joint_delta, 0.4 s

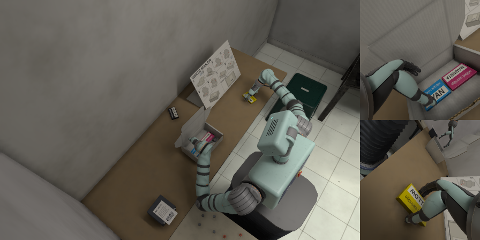R joints 20 51 10 65 120 -111 -63, 439 -495 17, 14 -2 -99, 21 98 1, 61, tips 13 2 105, 18 76 105, 3 76 105. L joints 32 18 -29 119 51 -112 88, 461 54 102, 0 -26 -96, -100 1 0, 72, tips 13 3 105, 18 -82 105, 3 -81 105. Torso joints 255. Base. Camera 14 586 1542, 38 -35 -86, -74 -66 -6

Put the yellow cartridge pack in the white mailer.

R498500500505500501502492t500503500i500495500m500495500 L462581529582533563404501t500501500i500500501m500500500 B500500500
